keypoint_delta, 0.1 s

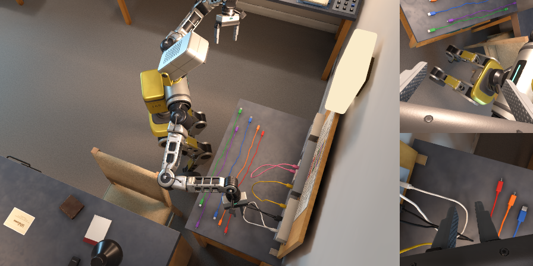R 56 1653 351, 16 90 -41, -98 11 -15, 26. L 25 1358 1158, -12 82 -56, -77 -43 -47, 110. Base. Camera 1823, -7 90 43, 100 8 0

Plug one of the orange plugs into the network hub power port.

R476545493465507491465504517 L500500500 B500500500
